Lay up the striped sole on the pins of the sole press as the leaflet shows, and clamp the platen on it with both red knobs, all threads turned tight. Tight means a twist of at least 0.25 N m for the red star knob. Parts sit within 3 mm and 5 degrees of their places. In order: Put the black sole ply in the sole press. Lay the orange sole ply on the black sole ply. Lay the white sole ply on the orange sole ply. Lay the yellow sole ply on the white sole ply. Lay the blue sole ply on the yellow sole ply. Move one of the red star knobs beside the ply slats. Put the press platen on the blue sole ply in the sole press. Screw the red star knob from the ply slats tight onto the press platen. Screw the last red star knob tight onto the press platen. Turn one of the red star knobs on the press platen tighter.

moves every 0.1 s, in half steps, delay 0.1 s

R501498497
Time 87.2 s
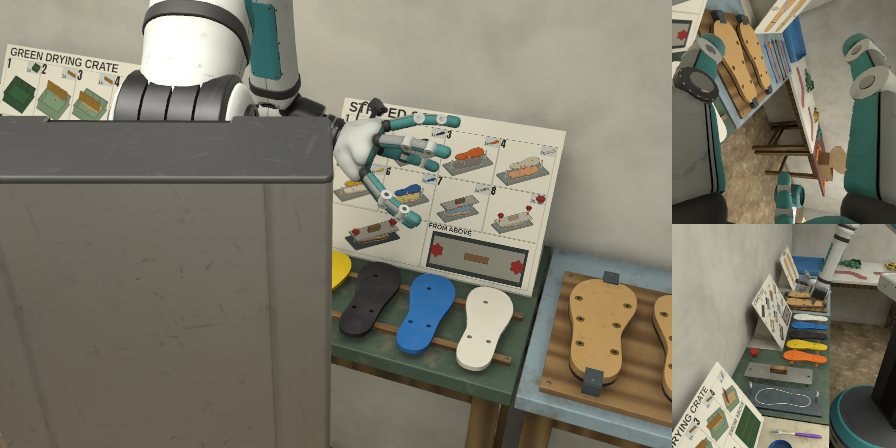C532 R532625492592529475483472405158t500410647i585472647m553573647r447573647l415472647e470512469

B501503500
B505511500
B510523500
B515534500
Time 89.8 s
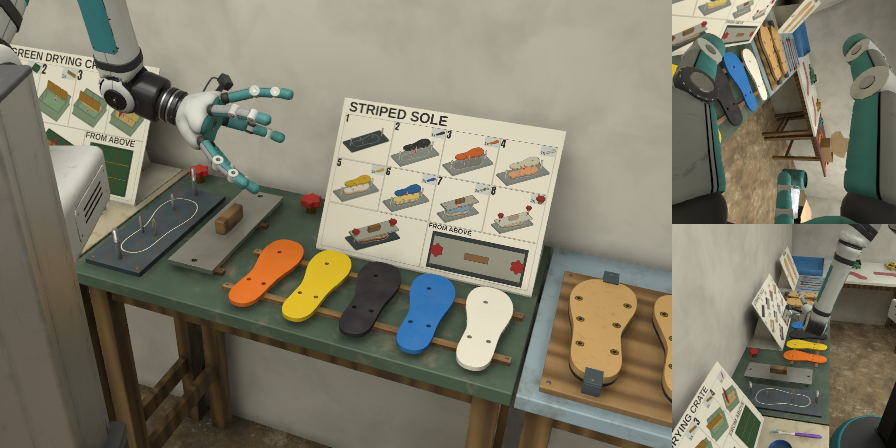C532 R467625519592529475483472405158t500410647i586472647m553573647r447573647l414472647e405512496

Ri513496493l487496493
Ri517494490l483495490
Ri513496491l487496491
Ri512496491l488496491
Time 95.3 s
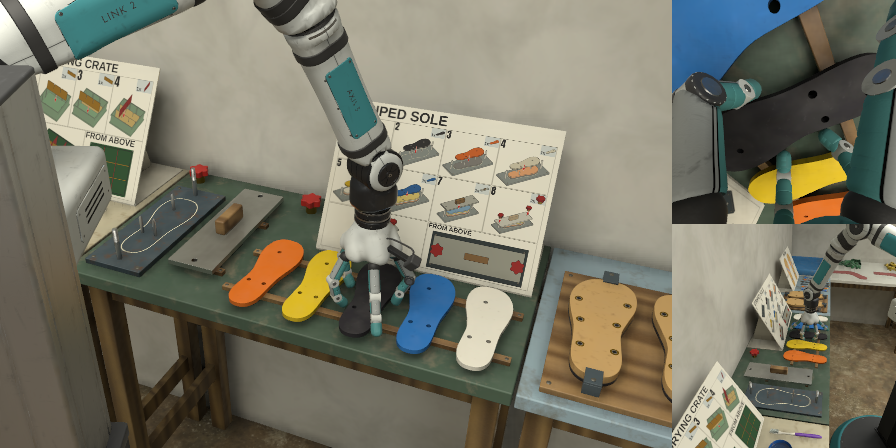C532 R512688502500600500403500524080t500452647i612464630m528539647r472539647l391465633e467539473

hold
Rt500504500i501499499m498497500r502497500
Rt500505500m497496500r503496500
Rt500505500m497496500r503496500
R497498499t500506500m497496500r503496500
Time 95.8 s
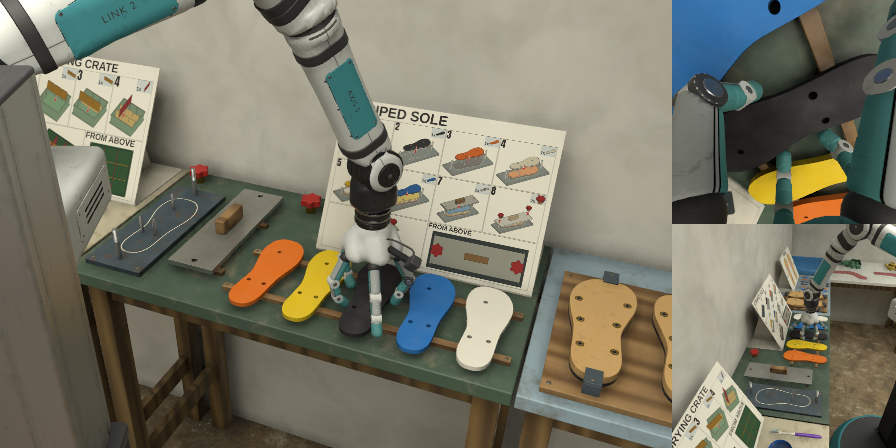C532 R512688501500600500403500524073t500456647i612463630m526536647r474536647l391465633e467539473

Rt500501500m497496500r500500499
Rt500503499m499499499r501498499
Rt500508497i498501502m497496498r504494498l498499498
Rt500514495i495502504m495493497r507490497l501500501
Rt500514496i493503506m494491497r507489497l505501504
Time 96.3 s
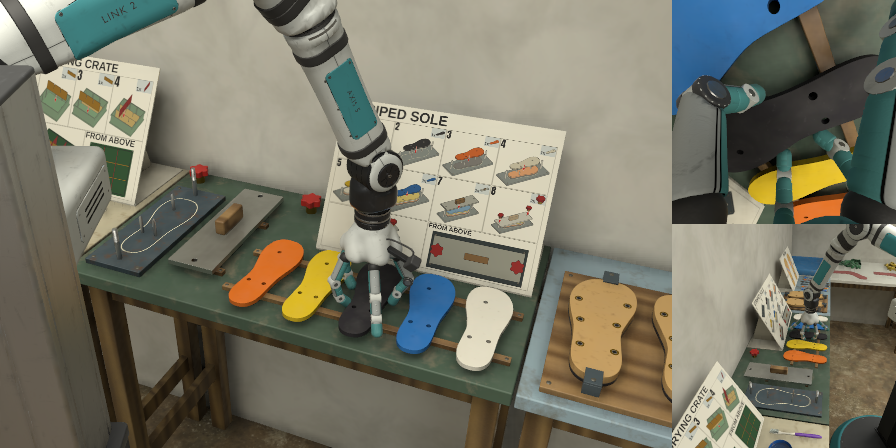C532 R512689501500600500403500524067t500459646i611464631m523533646r475535646l392465633e467539473

Ri494502505m495491497l506502505
Ri494502505r505489497l506502505
Ri494502505m496491498
Rt500512496i494502504l503501502
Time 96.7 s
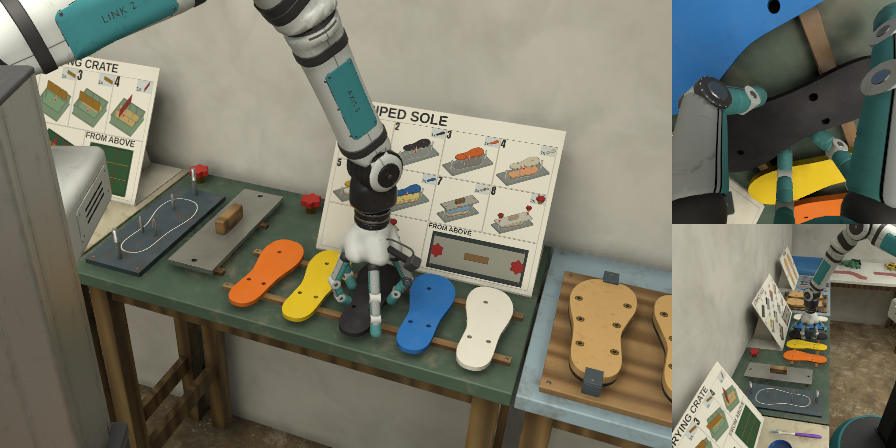C532 R512689501500600500403500524064t500460646i603467637m522532645r477534646l398467638e467539473

R499486498i494502504
R497462499
R490440501i495501503l504501502
R478426510
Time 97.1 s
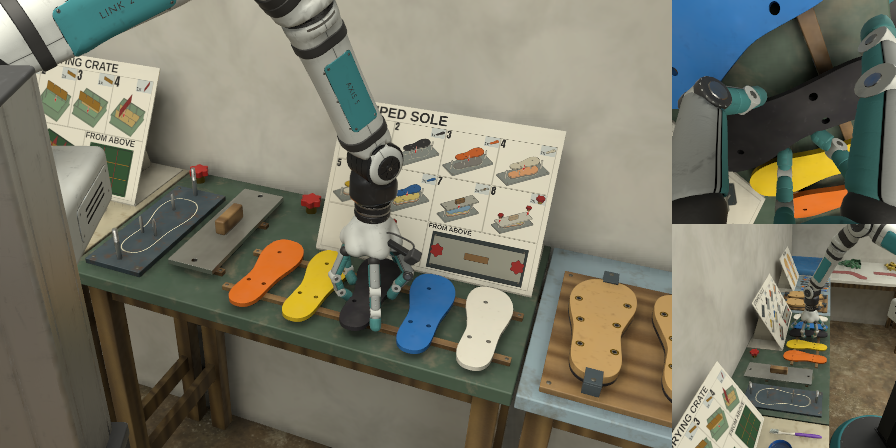C532 R511682502500600500403500524064t500460646i597469641m522531646r477534646l399467639e465533472

R456434521500502500500r504490497l505502503
R429454534i498501501l506503504
R411476543
R404490547
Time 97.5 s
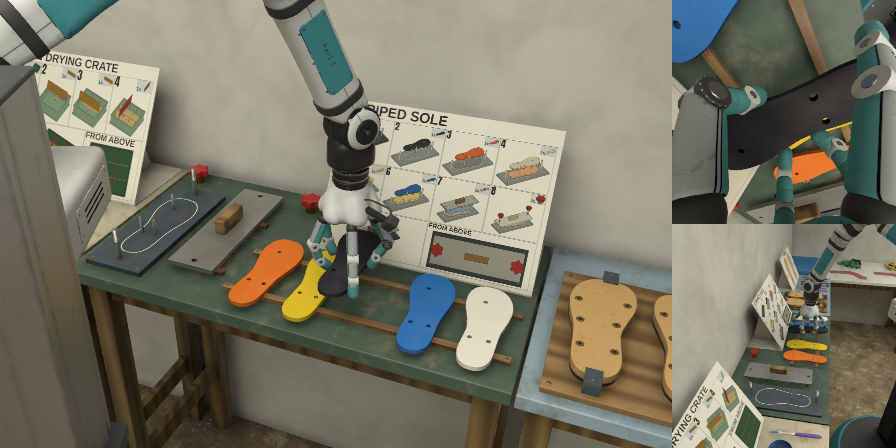C532 R498672509500600500403500525063t500460646i594470643m522531646r477534646l403469642e456522475

R402496548t500513496i498501501m497492498r503489497l504501502
R401498546500502500500
R402498548
R403498550i498500501l504501502
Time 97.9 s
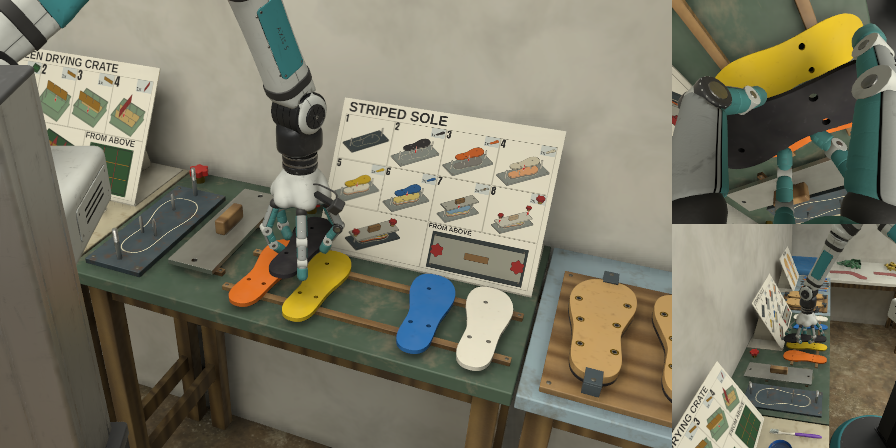C532 R477672519501600500403501526063t500460646i592470644m522531646r477533646l405469643e445519483

R405498551501500502500
R405496551501502502500
R407496555
R407498557m498492498r502488497
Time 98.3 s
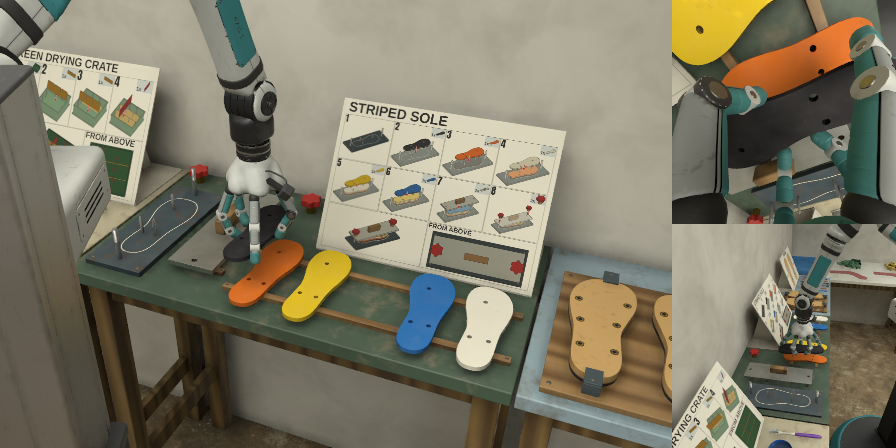C532 R456671531501600500404501527063t500460646i591470645m522531646r477533646l406469643e433518491

R409498556
R409496556
R409496556501502502500
R409498556
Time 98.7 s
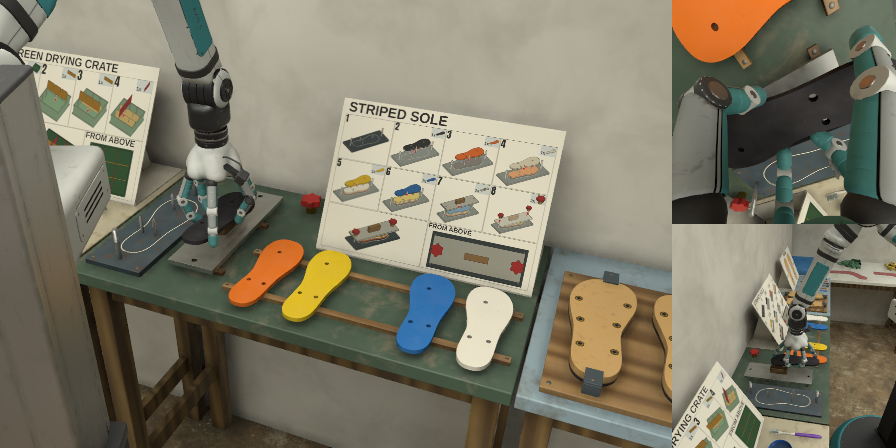C532 R434671545500600499404500528063t500460646i591470645m522531646r476533646l406469643e421519497

R410498558
R410498558
R414496552503502501500
R425498546
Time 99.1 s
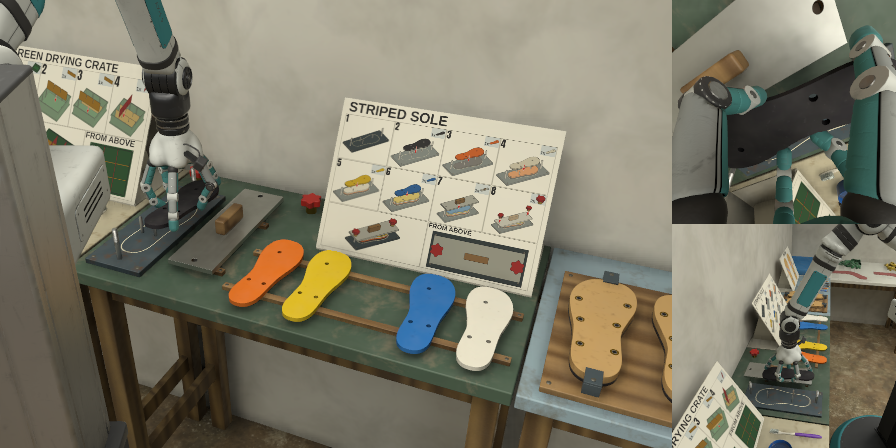C532 R417671556500600500404500528063t500460646i591470645m522531646r476533646l406469643e409522502

R443496536
R460498524500500500500
R477498514
R491498505m499492498r501488497
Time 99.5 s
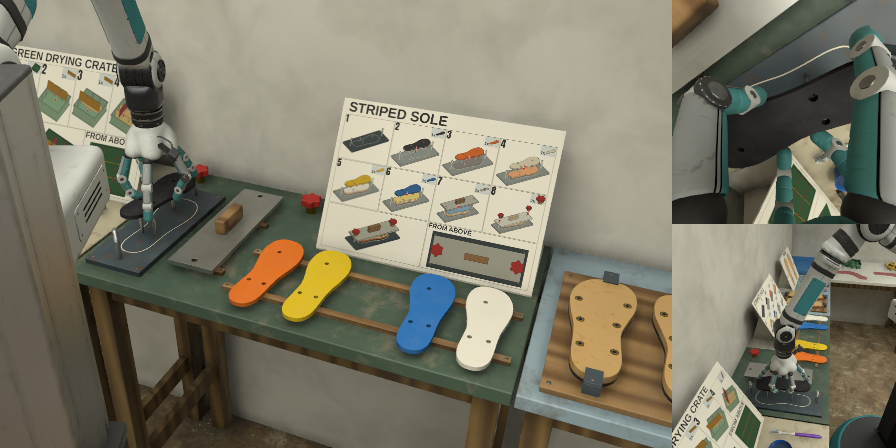C532 R407671562501600500404501529063t500460646i591470645m522531646r476533646l406469643e403525504

hold
hold
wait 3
R503498497
hold
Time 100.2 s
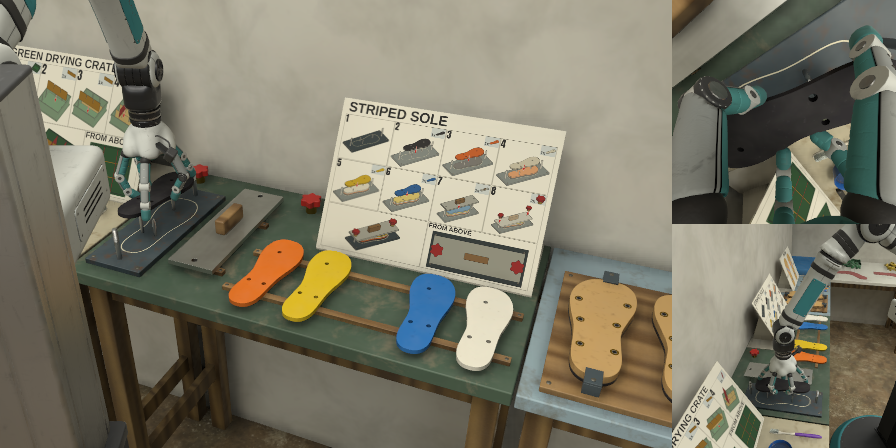C532 R407671562500600500404500529063t500459646i591470645m522531645r476533646l407469643e403525504

Rm500492499l503502501
hold
hold
R501510496506498500500m500492498l504501502
R500522494510498499500
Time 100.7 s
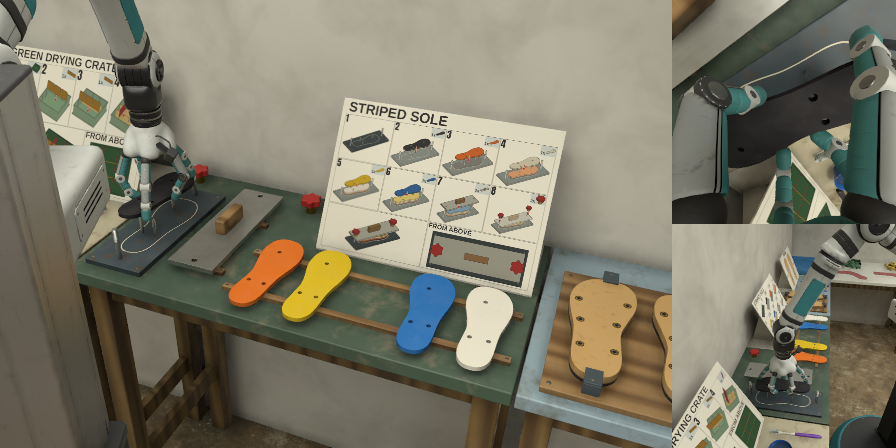C532 R407672562500600502404500528063t500459646i591470645m522531646r476533646l408470643e403525504

R498526494510498499500
R497524497
R499522496503500501500
R501520497
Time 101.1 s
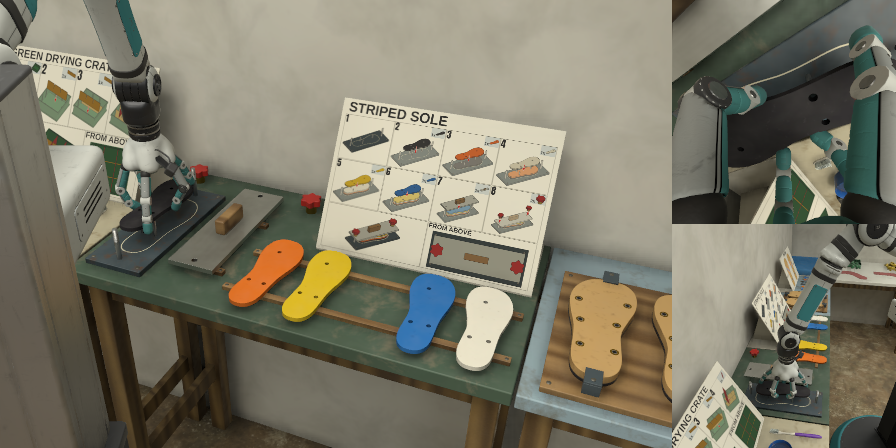C532 R407678562501600506404499527063t500459646i591470645m522530645r476532646l409470644e403528506

R501518497
R501518497
R501520497m502493499
R502520499502500499500
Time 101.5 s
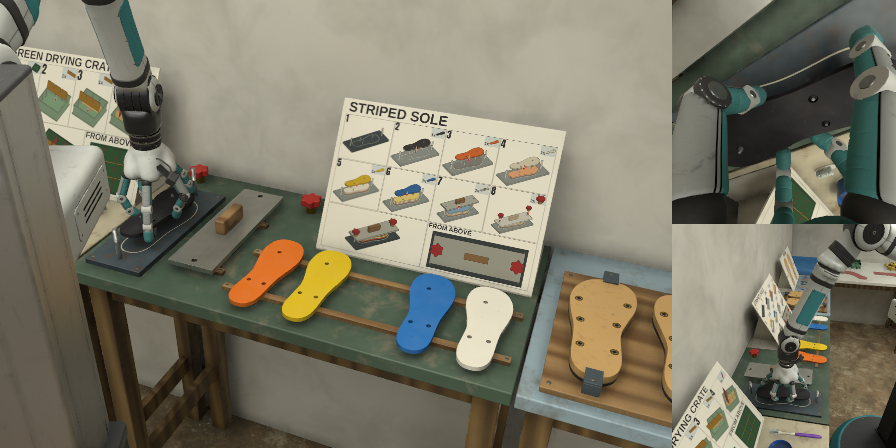C532 R407683562500600506404499528064t500459646i591470645m522531646r476533646l411471645e403531508

R501518497
R501516497
hold
R501502497
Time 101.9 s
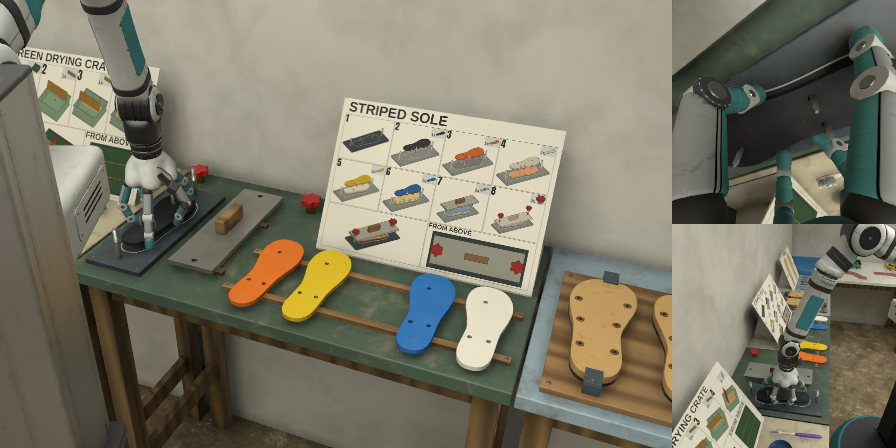C532 R407686562501600507404499528065t500458647i591470645m522531646r476533646l411471645e403534509

hold
Rm502492499r500487497
Rt500511497m500495499r502492498
Rt500504499m501498499r500497499
Rt500499500m500500499r499500500
Rm501500500r499500500
R502498499m501500500r499500500
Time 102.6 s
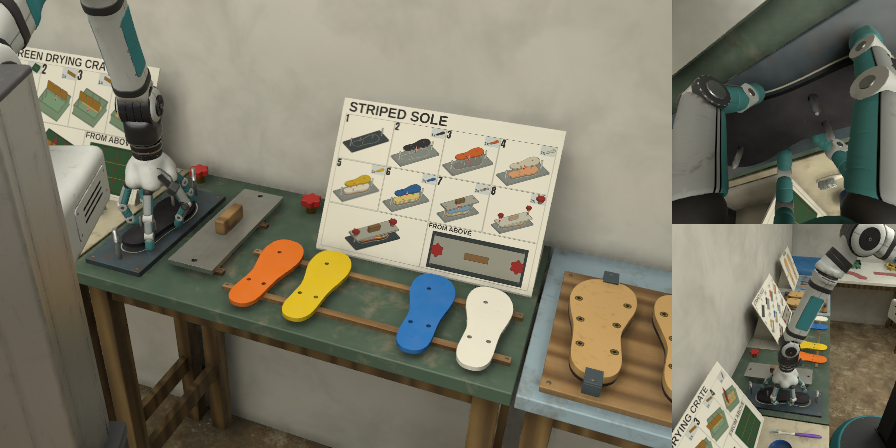C532 R407686561501600507404499528068t500456647i591470645m522533646r475535646l411471645e403534509

Rt500500499m502501500r499500500
Rt500498500m503502500r498502500
Rt500495500i505498497m506506501r496504500l492498496
Rt500495500i515495490r496504500l485495491
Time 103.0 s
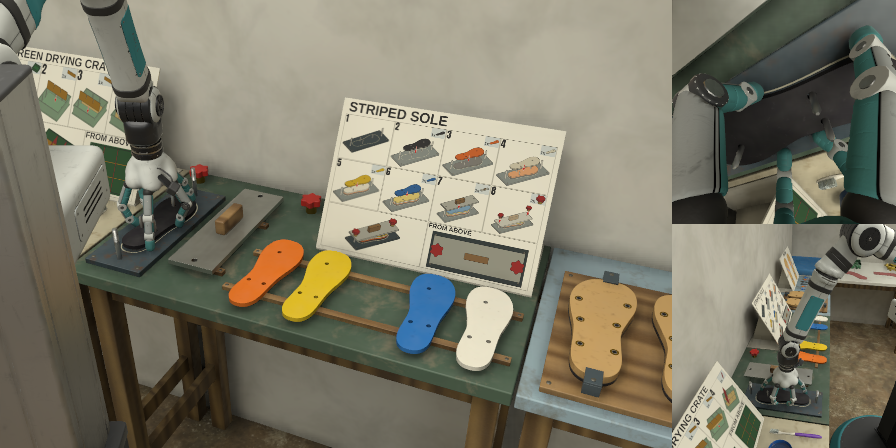C532 R407686562501600507404499528074t500454647i591470644m525535646r474537647l410470645e403534509

Rt500498500i516495490r498502500l482494489
Ri513496491l486495490
Ri510497492l490497492
hold
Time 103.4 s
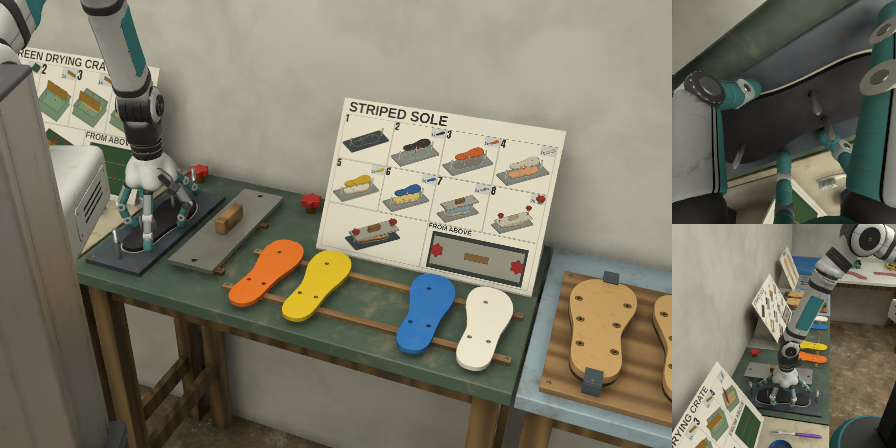C532 R407686562501600507404499528080t500452647i608465633m528539647r472539646l392465634e403534509

hold
R506462494502500499500l496499496
R515424487508500499500i501500499
R532408475526500495500
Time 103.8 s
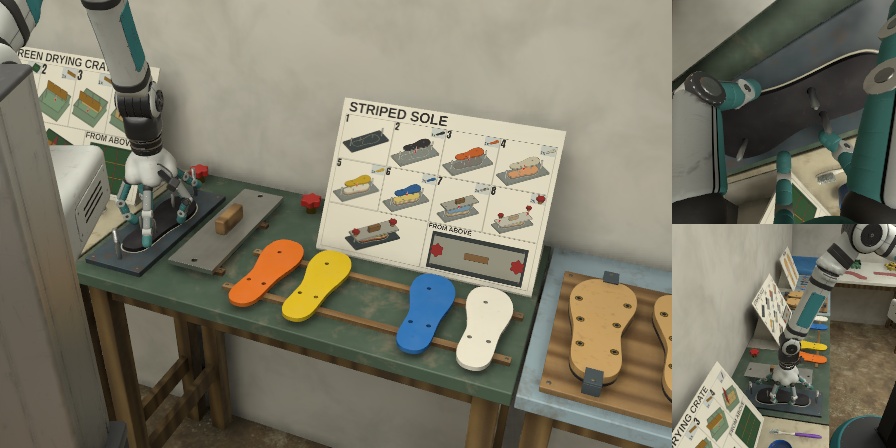C532 R408679561501600510404498528080t500452647i612463630m528539647r472539646l391464632e404527505

R546414461542500494500
R547422459550502492500
R546434461551502489500
R557436456547502484500
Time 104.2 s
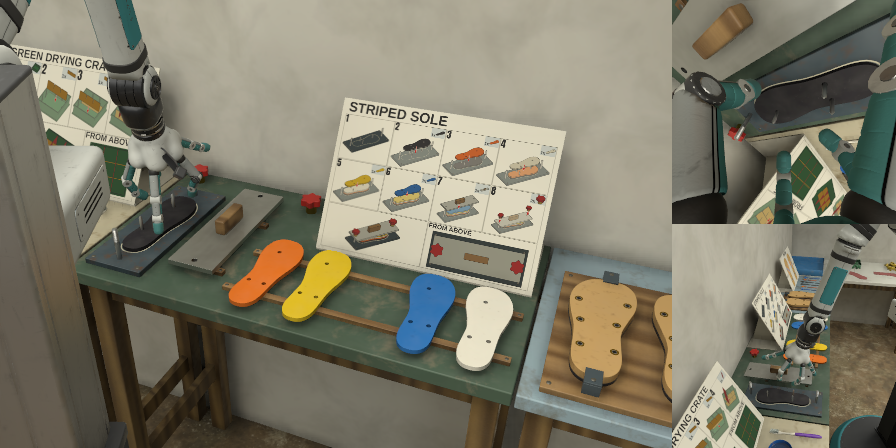C532 R419660553508588546404495527080t500452647i612463629m528539647r472539646l391465633e408509493

R572432444542504482500
R577444440530504482500
R574468443512504485500
R580498443497506486500
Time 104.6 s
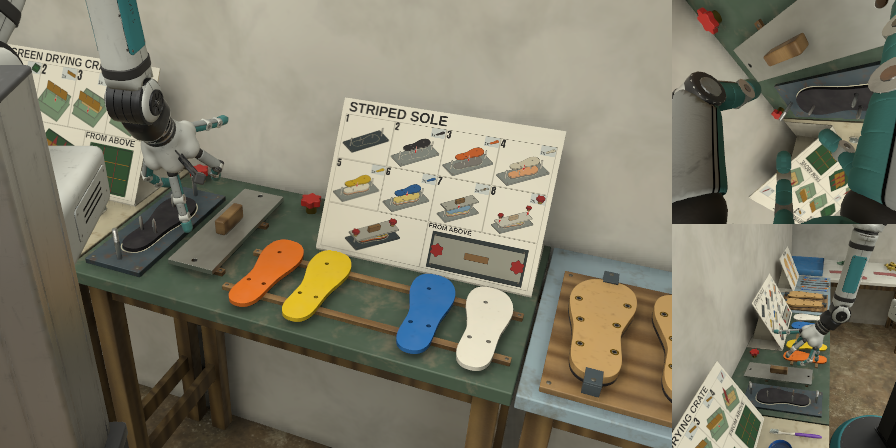C532 R433650543518578560404501529080t500452647i613463629m528539647r472539646l391465633e415502483

R590522436493508485500
R583542438486506490500
R568554452478504497500
R554558465468504506500
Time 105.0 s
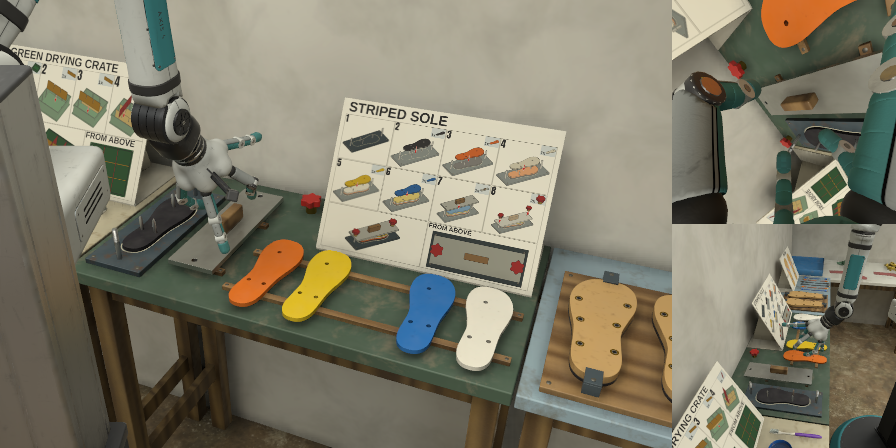C532 R451658530526582551406510531080t500452647i613463629m528539647r472539646l391465633e427506483

R545560470462504513500
R542560473458502518500
R542558473453502522500
R539550476455502524500
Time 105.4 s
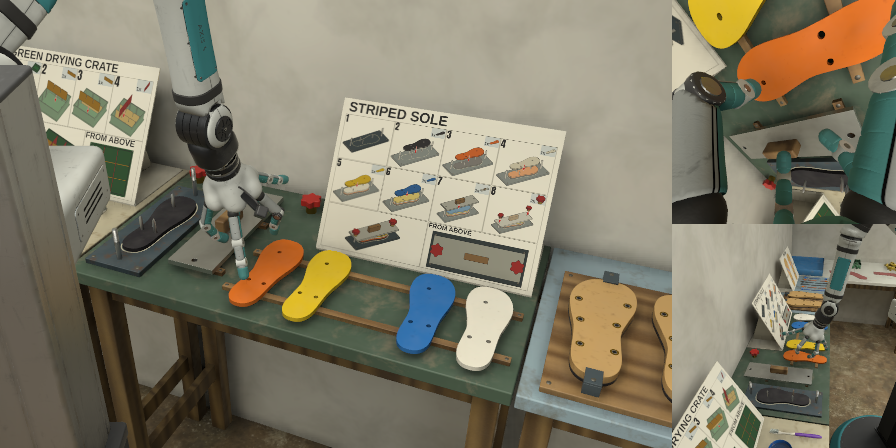C532 R460672524515596523405507530080t500452647i613463629m528539647r472539646l391465633e435514486

R530540482463500523500
R524530483472500518500
R515520489481500513500
R508510493490500508500
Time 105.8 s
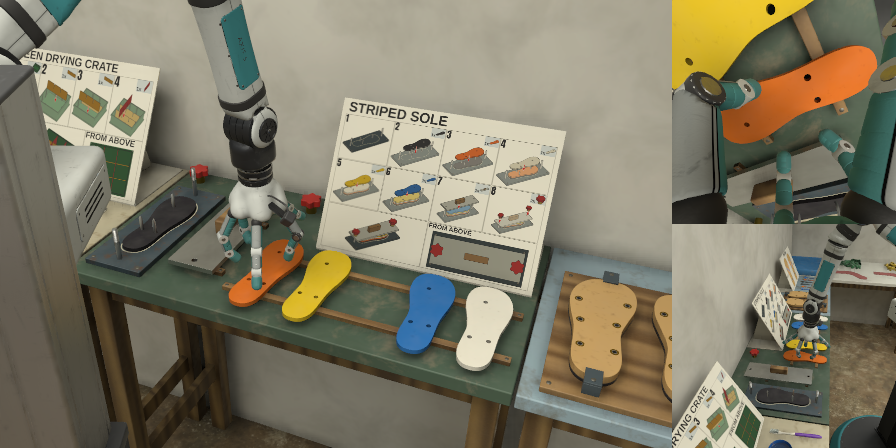C532 R465679520501600502404501530080t500452647i613463629m528539647r472539646l391465633e441522488

hold
hold
hold
hold
hold
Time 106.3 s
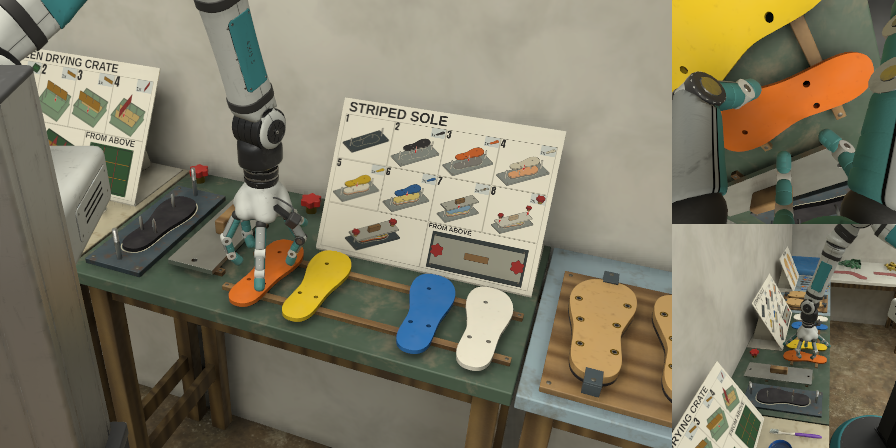C532 R465680520500600500404500530080t500452647i613463629m528539647r472539646l391465633e442523489

R497498499
hold
R497498499
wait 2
R500512500500498500500
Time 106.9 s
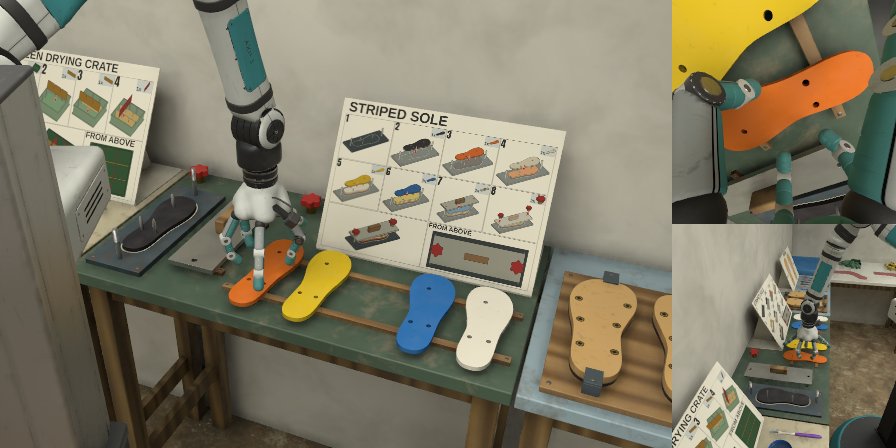C532 R465680520500600500404500530080t500452647i613463629m528539647r472539646l391465633e442523489

R503526501500494500500
R502530499
R502528499
R499524498
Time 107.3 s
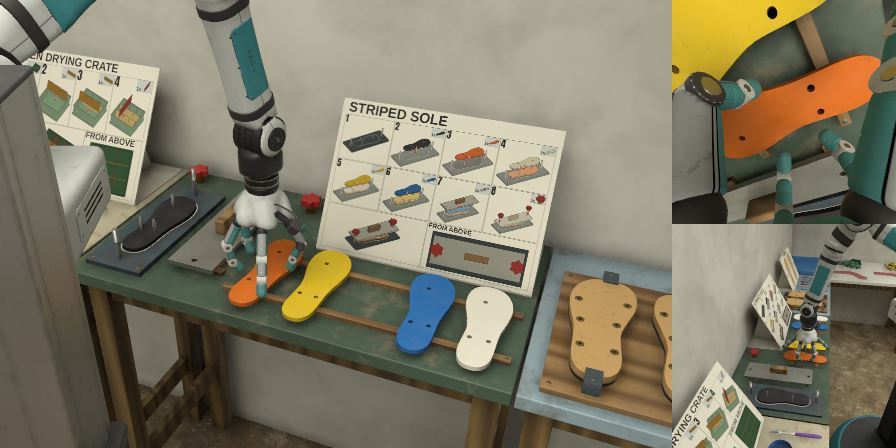C532 R465685521500600500404500527080t500452647i613463629m528539647r472539646l391465633e444528491

R499518498
R499510498
hold
hold
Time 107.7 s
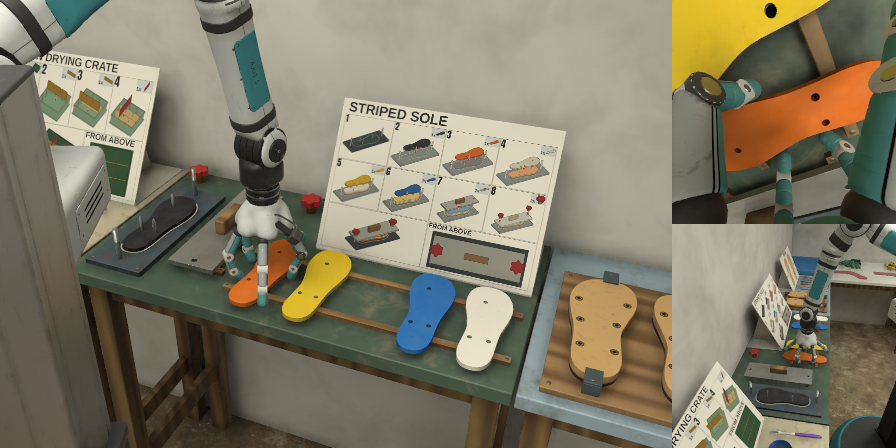C532 R465689521500600500404500527080t500452647i613463629m528539647r472539646l391465633e444531492

hold
Rt500504500m498497500r502497500
Rt500507500m497496500r504495500
Rt500505500m497496500r503496500
Rt500505500m497496500r503496500
